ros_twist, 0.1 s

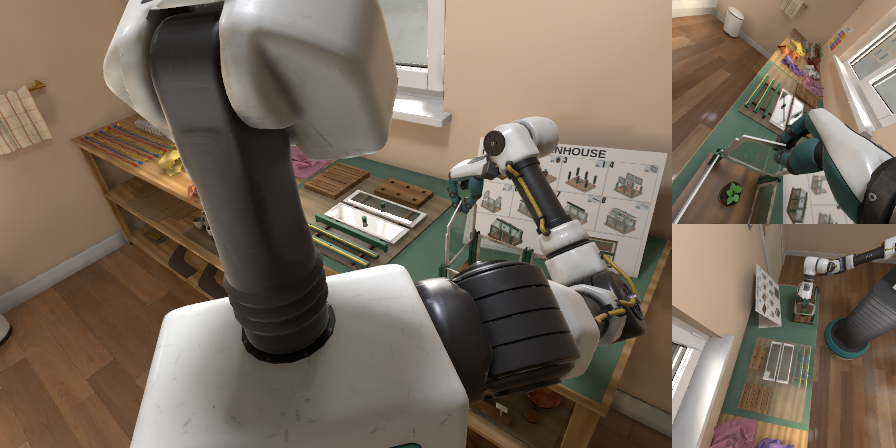R 525 -372 1012, 7 5 -100, 82 57 9, 0, tips 16 39 124, 24 52 126, 6 54 125, -10 43 56, -22 42 51. Base. Camera -213 -35 1555, 82 -6 -58, -16 -98 -13

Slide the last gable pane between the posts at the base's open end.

twist: {linear: {x: -0.001, y: 0.001, z: -0.079}, angular: {x: 0.00, y: 0.00, z: 0.00}}
gripper: {position: 0.000}
thumb: {thumb_x: 0.000, thumb_y: 0.000, thumb_z: 0.000}
index: {index_x: 0.000, index_y: 0.000, index_z: 0.000}
middle: {middle_x: 0.000, middle_y: 0.000, middle_z: 0.000}
ring: {ring_x: 0.000, ring_y: 0.000, ring_z: 0.000}
little: {little_x: 0.000, little_y: 0.000, little_z: 0.000}
cmd_vel: {linear: {x: 0.000, y: 0.000}, angular: {z: 0.00}}
